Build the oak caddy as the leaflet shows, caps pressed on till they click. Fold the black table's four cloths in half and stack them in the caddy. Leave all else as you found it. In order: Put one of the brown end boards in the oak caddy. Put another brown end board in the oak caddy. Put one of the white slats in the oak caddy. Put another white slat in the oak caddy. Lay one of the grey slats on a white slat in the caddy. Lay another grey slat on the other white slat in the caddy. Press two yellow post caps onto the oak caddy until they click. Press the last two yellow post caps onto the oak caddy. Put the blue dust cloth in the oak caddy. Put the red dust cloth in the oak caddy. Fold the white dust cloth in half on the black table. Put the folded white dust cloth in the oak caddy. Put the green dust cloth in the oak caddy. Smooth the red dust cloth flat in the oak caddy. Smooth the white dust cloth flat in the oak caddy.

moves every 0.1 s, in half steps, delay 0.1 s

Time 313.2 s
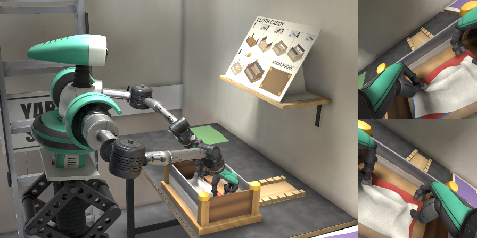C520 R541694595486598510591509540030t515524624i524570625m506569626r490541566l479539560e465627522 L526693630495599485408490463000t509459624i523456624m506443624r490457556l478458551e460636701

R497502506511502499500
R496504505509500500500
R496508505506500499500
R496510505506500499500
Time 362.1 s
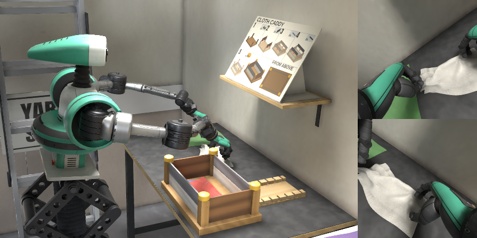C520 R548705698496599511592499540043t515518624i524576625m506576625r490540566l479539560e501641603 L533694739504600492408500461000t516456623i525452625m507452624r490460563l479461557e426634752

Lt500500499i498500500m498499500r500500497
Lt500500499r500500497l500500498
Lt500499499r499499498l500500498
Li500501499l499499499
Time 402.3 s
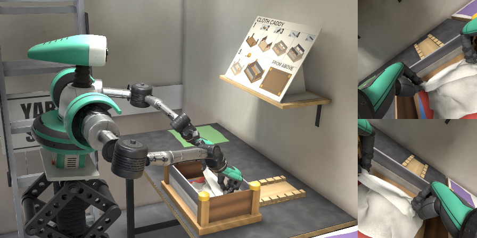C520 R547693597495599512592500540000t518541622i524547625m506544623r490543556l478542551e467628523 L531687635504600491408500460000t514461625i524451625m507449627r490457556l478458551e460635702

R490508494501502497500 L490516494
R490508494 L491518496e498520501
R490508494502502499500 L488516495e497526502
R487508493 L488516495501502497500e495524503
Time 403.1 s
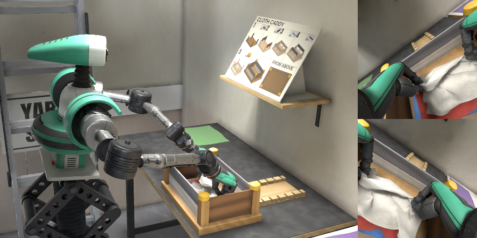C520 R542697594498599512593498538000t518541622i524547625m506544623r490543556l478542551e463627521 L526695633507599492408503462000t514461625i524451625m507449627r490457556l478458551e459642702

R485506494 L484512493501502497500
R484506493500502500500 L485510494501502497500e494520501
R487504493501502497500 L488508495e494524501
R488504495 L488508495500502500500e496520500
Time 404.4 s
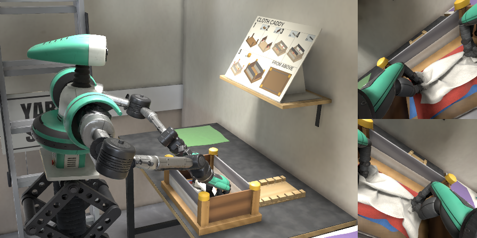C520 R537699592500599513593495535000t518541622i524547625m506544623r490543556l478542551e458626519 L521699630508599492407505464000t514461625i524451625m507449627r490457556l478458551e457647702

R507488505 L508486502498498501500
R510486506499498503500 L509484504
R510484506499498503500 L510482506499498503500
R510484506499498503500 L511480508
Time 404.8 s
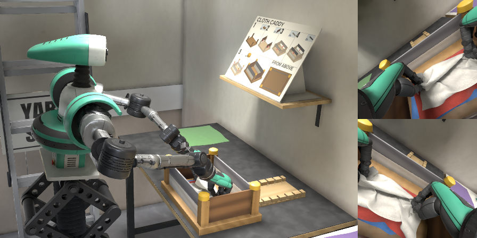C520 R539697593499599513593496537000t518541622i524547625m506544623r490543556l478542551e459626519 L523696631507599492407504463000t514461625i524451625m507449627r490457556l478458551e457646703

R510486506499498503500 L511480503499500503500
R512486505499498503500 L511480503499500503500
R512486505499498503500 L510480506499498503500
R512486505499498503500 L510480506499498503500
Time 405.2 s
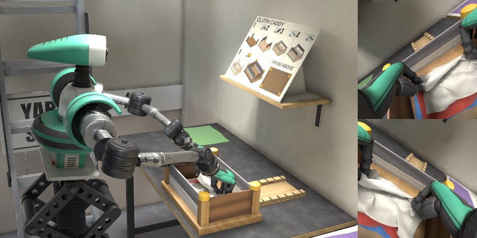C520 R541694594497599512592499538000t518541622i524547625m506544623r490543556l478542551e461626520 L525692632505599491407502462000t514461625i524451625m507449627r490457556l478458551e458644702

R510486506497498504500 L510480506499500503500
R510486506 L510480506497500504500e505480502
R512488505499500503500 L510480506497498504500e505474502
R512488505497498504500 L510480506499498503500e504476500
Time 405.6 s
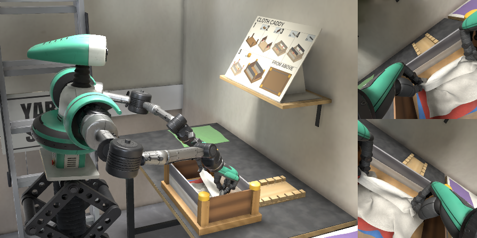C520 R544691595494599511592501539000t518541622i524547625m506544623r490543556l478542551e464627522 L528687633503599490408499462000t514461625i524451625m507449627r490457556l478458551e459642702

R512486505497498504500 L510480506500500504500e504478500
R510488506498500505500 L513482507498500505500e503482498
R512488505 L512482505
R512486505499498503500 L512480505499500503500
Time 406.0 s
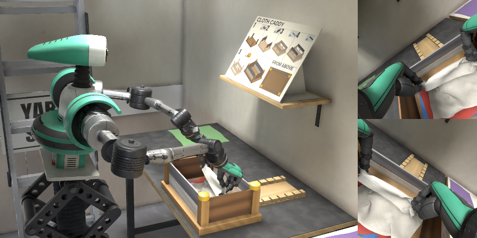C520 R546689596491599509592505540000t518541622i524547625m506544623r490543556l478542551e467627523 L530683634500599489408495461000t514461625i524451625m507449627r490457556l478458551e460637702

R513488507497498504500 L510482506498502505500e503480498
R515488506497500504500 L512482505498502505500e503472498
R513488507498500505500 L513480507498500505500e504476495
R513490507498500505500 L512480505498500505500e502484495
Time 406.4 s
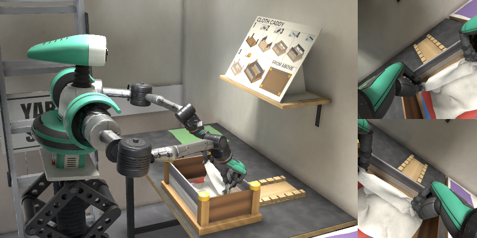C520 R549686597488599508591508540000t518541622i524547625m506544623r490543556l478542551e471627525 L532679635496599488408492462000t514461625i524451625m507448627r490457556l478458551e460633701

R515490506498500505500 L512482505498500505500e501488493
R512488505497498504500 L510484506e502486495
R509492504497498504500 L509488504499500503500e502484495
R506494503 L506490503499500503500e501484497
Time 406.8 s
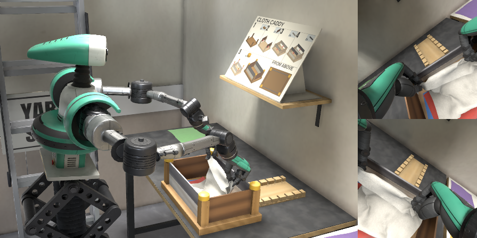C520 R552684598484599507591512541000t518541622i524547625m506544623r490543556l478542551e474628528 L535676637493599487408488462000t514461625i524451625m507448627r490457556l478458551e461629700

R505496502 L504492503499500503500e501486497
Le500492500
L500498500
hold
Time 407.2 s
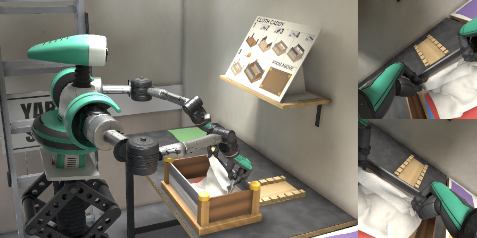C520 R553683599483598506590513541000t518541622i524547625m506544623r490543556l478542551e476628529 L536674637491599487408487462000t514461625i524451625m507448627r490457556l478458551e461627699

hold
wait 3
R501502502499500503500 L500502500
R501506502 L503502501499500503500
R503510501497500504500 L505504502497500504500
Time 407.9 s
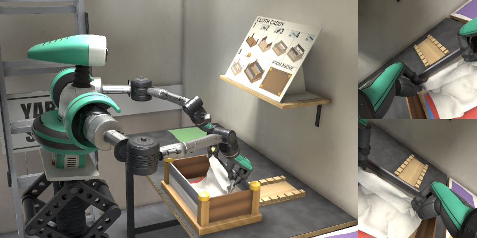C520 R553683599482598506590514541000t518541622i524547625m506544623r490543556l478542551e476628529 L536675637491599487408486462000t514461625i524451625m507448627r490457556l478458551e461627699

R504512500498500505500 L504506500497500504500
R504514503498500505500 L504506500498502505500
R504516503497500506500 L505506502497502506500
R504518503497500506500 L507508501497500506500
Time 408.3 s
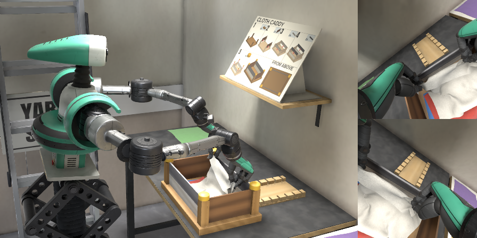C520 R554686599479598504590518541000t518541622i524547625m506544623r490543556l478542551e478629531 L537676637487598485409482463000t514461625i524451625m507448627r490457556l478458551e461627697

R504524503497500506500 L507510501498500505500
R504532503496498509500 L509512500498500505500
R503540501495498512500 L510514501497500506500
R503550501494498515500m498487490e519502517 L512516500496500509500
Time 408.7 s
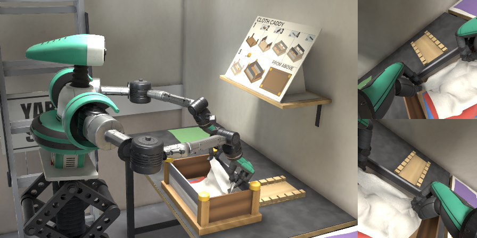C520 R554686599478597503589519540000t519540622i524547625m505541623r490543556l478542551e480629533 L537677637483597483410478464000t514461625i524451625m507448627r490457556l478458551e461628695

R500560500494498517500 L512516500496502509500
R497566499493498520500m499494494 L512516500498502508500
R494572497492498523500m500500499 L513514499498500508500
R509508500501500502500 L509504500500500500500
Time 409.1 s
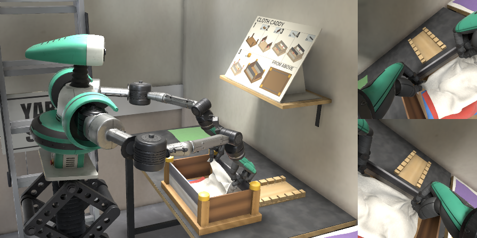C520 R556687601476597502589521540000t518542621i524548625m503524611r490543556l478542551e482628535 L537680637477595481411472465000t514460625i524451625m507448627r490457556l478458551e462630693

R507504496502500499500m502510508 L508500498
Rt505523486
Rt505522487 L500496500
Rm501508506
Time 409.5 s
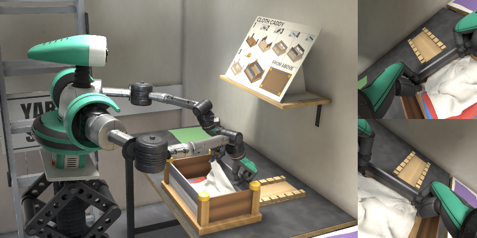C520 R557687601478598502589519541000t515549619i524546624m503524610r490543556l478542551e482629534 L538680637478596481410472465000t514460625i524451625m507448627r490457556l478458551e462630693

Ri494485491m501511506
Rt504516491i495488493m501513508r500501499l500501499
Rt504510496i497492496m501516510r500501498l500501498
Rt503501500i498496498m503519511r500501498
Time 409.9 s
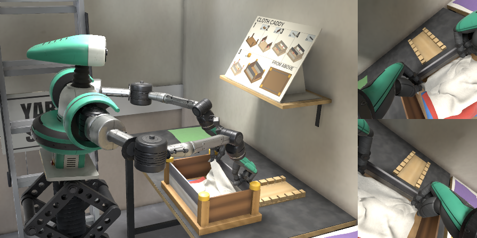C520 R557687600477597502589520540000t515551619i524546624m501526610r490543555l478543550e482629534 L538680637478596481410473465000t514460625i524451625m507448627r490457556l478458551e462630693

Rt502493504i499500500m502521512r500501498l500501498
Rt500486506i500501501m498523513l500500499
Rt500486504m499522512r500499502l501499502
Rt500488503i500499500m499522512r500499504l501498504
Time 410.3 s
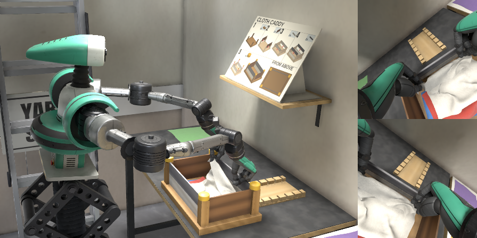C520 R556686600478597502589519540000t516548621i526551626m505529611r490544553l477543548e482628534 L538680637478596481410473465000t514460625i524451625m507448627r490457556l478458551e461630693

Rr500498505l501498505
R507512501m499520511r500499504
R507510501l501499502
R504506500r500500502l501499501
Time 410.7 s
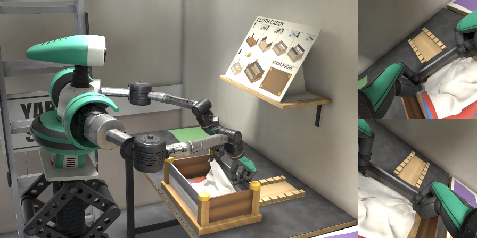C520 R556686600478598502590519540000t517542622i526551626m505532612r490542559l478541553e481628534 L538680637478596481410473465000t514460625i524451625m507448627r490457556l478458551e461630693

R503500501t499495502
R500494500500500504500l500500501
R499490498
R495486498i499499500m499511506
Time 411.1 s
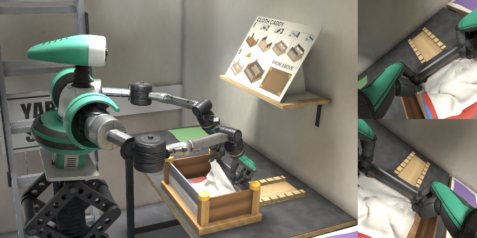C520 R555684600477597502589520540000t517538624i526550626m505541617r490542560l479540554e481628533 L538680637478596481410472465000t514460625i524451625m507448627r490457556l478458551e462630693

R493482499t500507497i498495498m499504502
R490480499502500499500t502522490i496489495m500494497
R486480496t505534481i494483491m499485491r500500498l500500499
R488484495t504526485i495487493m500489494r499500497l500501498
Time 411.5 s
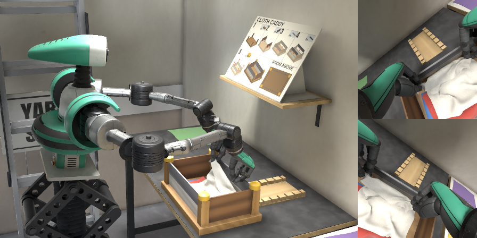C520 R554681599477597503589520540000t516544622i526547624m504545620r490542560l479540555e480627532 L539680637478596481410472465000t514460625i524451625m507448627r490457556l478458551e462630693

R490486499t503513493i496491496m500495498
R495490498502500499500t501504498i501491497m498500501r500501497l500501498
R496492497t499496501i504493498m498504502l500501498
Rt498489503i499500500m498508504r500501498l500501498
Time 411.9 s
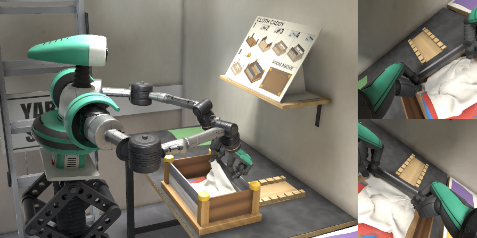C520 R552678599478597504590519540000t517546620i526549625m505542619r490542557l478541552e478627530 L539680637478596481410472465000t514460625i524451625m507448627r490457556l478458551e462630693

R498498501i499502501
R498500501r500500502l501499501
Rt499496501i500499500m501502501r500499503l501499503
Rt499497501i500501500m501503501r500498510l501497509
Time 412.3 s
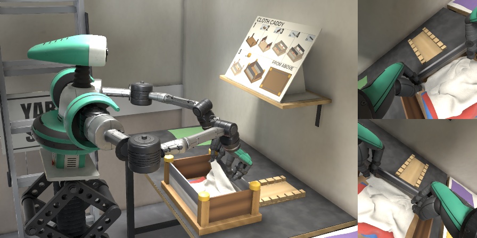C520 R552678599478597504590519540000t515537623i525550626m504550623r490543557l478541551e477627530 L539680637478596481410472465000t514460625i524451625m507448627r490457556l478458551e462630693

Rt500500501m501501501 L497498499
Rm501501501r500499506 L497494499502500499500
R497500499502500499500t500502501 L497490499503500496500
R495500498501500497500t500503501i499500500m501499501 L495488498502498495500
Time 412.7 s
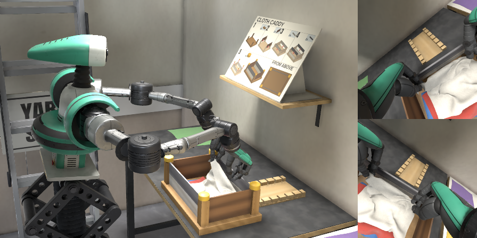C520 R552678599478597504590519540000t515536624i525551626m505551624r490540566l479539560e477627530 L538679637478596482410473465000t514460625i524451625m507448627r490457556l478458551e462630693

R495502498502500495500t500504501i499499500 L493484499502498495500
R495502498t500505500 L492482498503500494500
R493502499503500496500t501507498i499496499m500497499 L492482498503500494500
R493500499502500495500t502520492i497490496m499491495r500500498l500500498 L492482498503498494500
